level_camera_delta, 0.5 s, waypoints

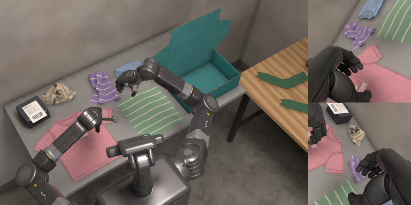R -80 1309 1036, 1 100 0, -90 0 43, 45, tips 15 17 124, 21 77 125, 4 78 125, -12 79 122, -27 81 109. L -204 1389 910, -1 100 0, 3 0 -100, 46, tips 15 -17 124, 21 -77 125, 4 -78 126, -12 -78 122, -27 -81 109. Base. Camera 1560, 3 80 60, 100 -3 0

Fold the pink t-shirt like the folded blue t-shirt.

R400562513500474500502t500498500i500501500m500500500r500500500l500499500 L519541474500532500501t500501500i500499500m500500499r500500500l500500500 B500500500
